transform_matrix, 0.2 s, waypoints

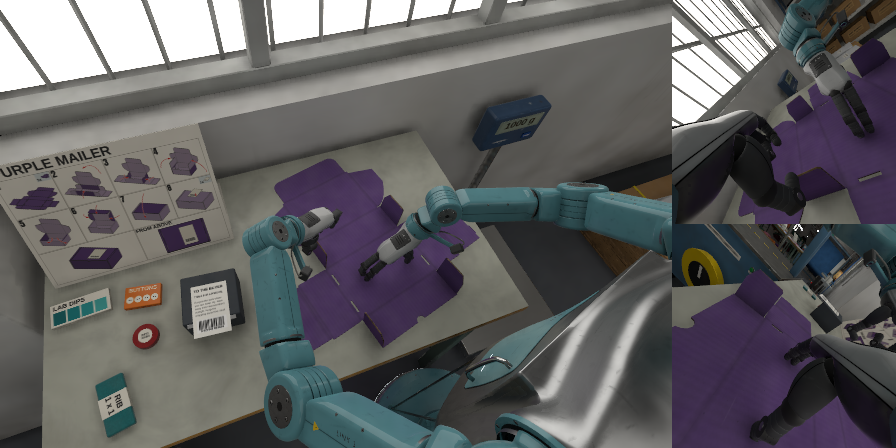R 426 -12 15, 1 2 -100, 20 98 2, 96, tips 17 -10 122, 21 106 124, 4 109 125. L 550 97 97, 6 -21 -98, -24 95 -22, 30, tips 16 -16 107, 16 -77 107, 6 -43 74. Base. Camera 194 362 881, 40 -34 -85, -58 -81 5
right matrix: -0.980 0.197 0.013 0.426 0.197 0.980 0.020 -0.012 -0.009 0.022 -1.000 0.015; gripper: 0.096; thumb: 0.017 -0.010 0.122; index: 0.021 0.106 0.124; middle: 0.004 0.109 0.125
left matrix: -0.969 -0.239 0.057 0.550 -0.246 0.947 -0.208 0.097 -0.004 -0.215 -0.977 0.097; gripper: 0.030; thumb: 0.016 -0.016 0.107; index: 0.016 -0.077 0.107; middle: 0.006 -0.043 0.074
base: 0.000 0.000 0.000

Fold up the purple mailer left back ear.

right matrix: -0.982 0.186 0.004 0.425 0.186 0.982 0.000 -0.017 -0.004 0.000 -1.000 0.004; gripper: 0.087; thumb: 0.011 -0.007 0.122; index: 0.021 0.107 0.124; middle: 0.006 0.097 0.127
left matrix: -0.969 -0.241 0.051 0.550 -0.246 0.949 -0.197 0.108 0.000 -0.204 -0.979 0.100; index: 0.016 -0.078 0.107; middle: 0.006 -0.044 0.074
